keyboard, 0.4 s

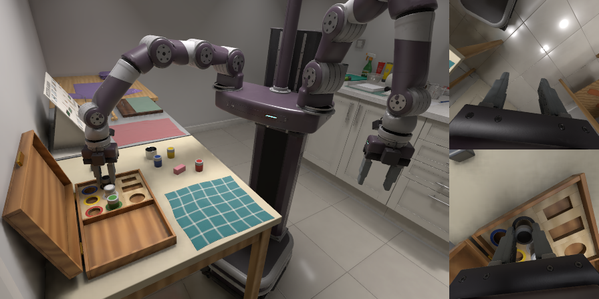R -367 487 670, 0 100 0, 98 0 22, 31. L 427 363 543, 0 100 1, 94 0 -34, 54. Base. Camera 532, 3 47 88, 100 -6 0

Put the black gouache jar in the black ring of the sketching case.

R> f1 z15
